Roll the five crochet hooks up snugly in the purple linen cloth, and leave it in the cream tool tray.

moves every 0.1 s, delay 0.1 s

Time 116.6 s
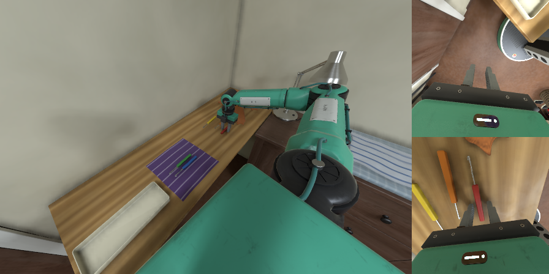C546 R529644408500600500580500440031e603563358 L382612219500600500598500482026e377570127 E457545

hold
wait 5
R501499500
hold
hold
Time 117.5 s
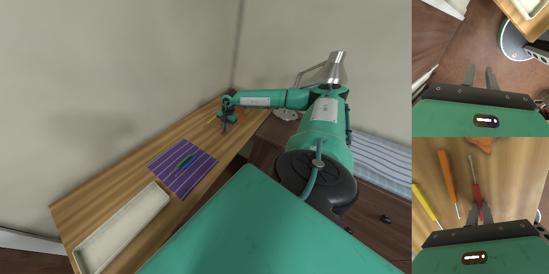C546 R529644408500600501580500440012e603563358 L382612219500600500598500482026e377570127 E457545

hold
R500482498
R498466496
R490463487500501500500
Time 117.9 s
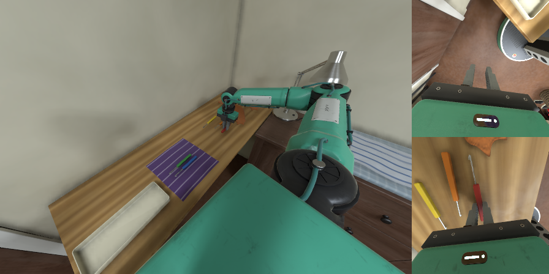C546 R529639408500600501580500440012e604562357 L382612219500600500598500482026e377570127 E457545

R480468476499501500500
R471480468
R466493463
R466499461
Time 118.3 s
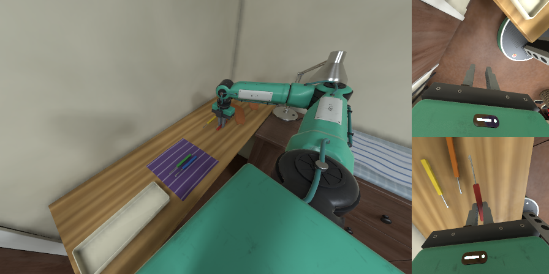C546 R519628397500600500580500440012e604561357 L382612219500600500598500482026e377570127 E457545

R466500461500501501500
R465499461
R466499461e477500515
R466499460499501500500e473500516
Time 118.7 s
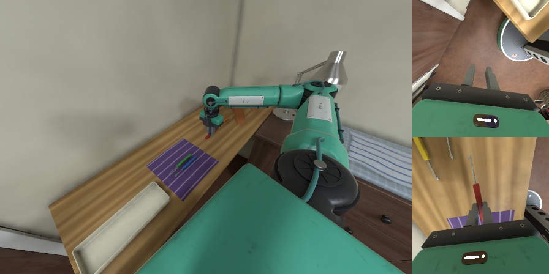C546 R504628380500600501579500439012e596563362 L382612219500600500598500482026e377570127 E457545

R465499461e469502517 Le500503500
R466500460e466502517
R466499461
R466499461500501501500
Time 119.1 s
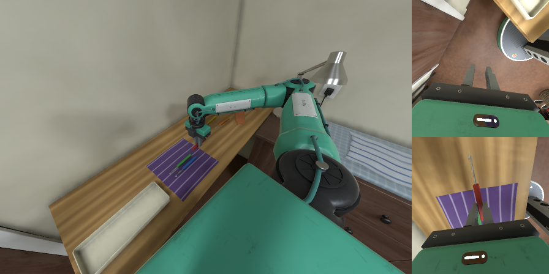C546 R487628360500600500579500438012e579563371 L382612219500600500598500482026e377571127 E457545

R466500461
R468504463
R471510466
R480518477
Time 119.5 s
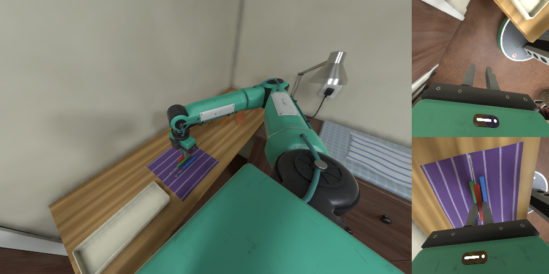C546 R475630345500600500578500438012e565566375 L382612219500600500598500482026e377571127 E457545

R490525488
R497524495e491509500
R501518498
R501509500
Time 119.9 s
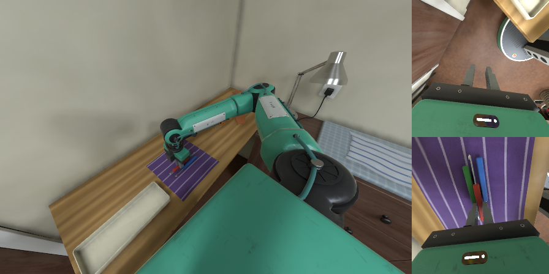C546 R470640340500600500578500438012e555571376 L382612219500600500598500482026e377571127 E457545

R501503500500500500510
R501500500500500500508
hold
hold
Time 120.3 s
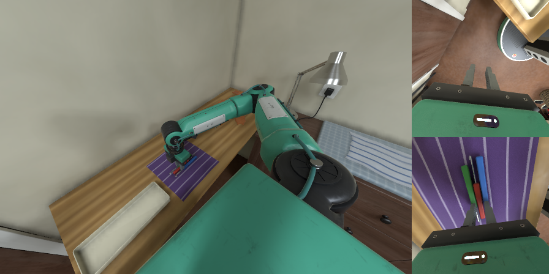C546 R470642340500600500578500438020e555572376 L382612219500600500598500482026e377571127 E457545

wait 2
R502483502
R504468506
R510468520
R517477534
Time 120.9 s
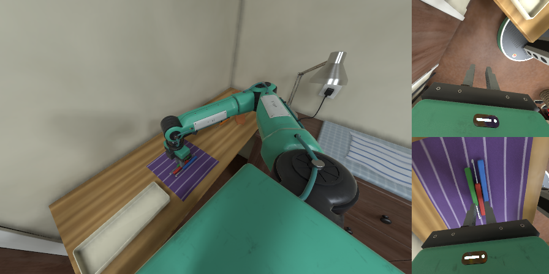C546 R471635342500600500578500438020e557569376 L382612219500600500598500482026e377571127 E457545

R521487543
R522495547500499500504
R522499547e524493493
R522500547500499499500 Le499502502
